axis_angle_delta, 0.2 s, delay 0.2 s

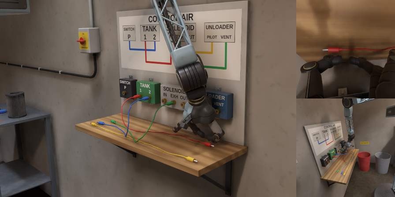R 600 -495 18, 45 -3 -89, 31 94 13, 16, tips 0 -21 158, 30 124 157, 0 18 160, -30 125 157. Camera -527 -886 433, 85 48 -21, 48 -88 -3

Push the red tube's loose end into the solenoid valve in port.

position: -0.1 0.1 -1.0; rotation: -0.58 -0.63 -0.52 0.2; gripper: 1.6; thumb: 0.0 0.0 0.0; index: 0.0 0.0 0.0; middle: 0.0 0.0 0.0; ring: 0.0 0.0 0.0
